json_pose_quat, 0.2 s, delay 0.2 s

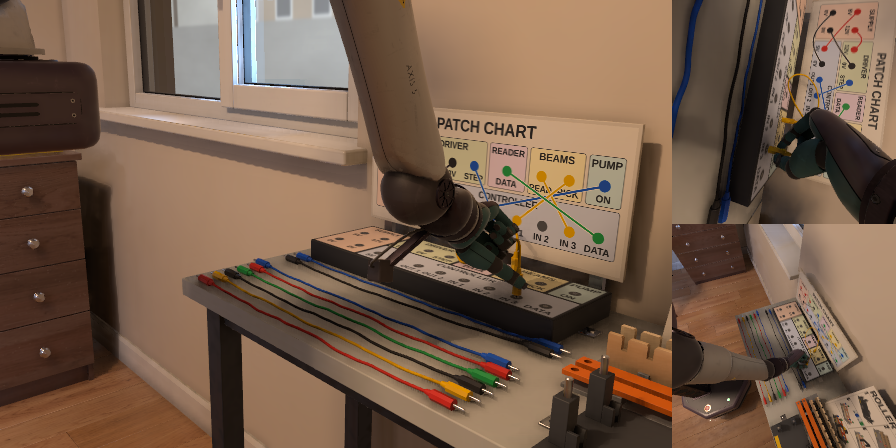R 597 -267 62, 61 -49 -63, 64 77 2, 0, tips 15 37 124, 17 57 126, 7 45 63, -10 43 56, -22 42 51. Base. Camera -98 -701 332, 64 73 -25, 75 -66 1
{"arm": {"position": [0.597, -0.267, 0.062], "rotation": [0.409, 0.312, 0.847, -0.136], "gripper": 0.000, "thumb": [0.015, 0.037, 0.124], "index": [0.017, 0.057, 0.126], "middle": [0.007, 0.045, 0.063], "ring": [-0.010, 0.043, 0.056], "little": [-0.022, 0.042, 0.051]}, "base": [0.000, 0.000, 0.000]}

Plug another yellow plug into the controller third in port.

{"arm": {"position": [0.593, -0.269, 0.052], "rotation": [0.404, 0.313, 0.849, -0.135], "thumb": [0.022, 0.069, 0.108], "index": [0.023, 0.024, 0.107], "ring": [-0.010, 0.043, 0.057]}}
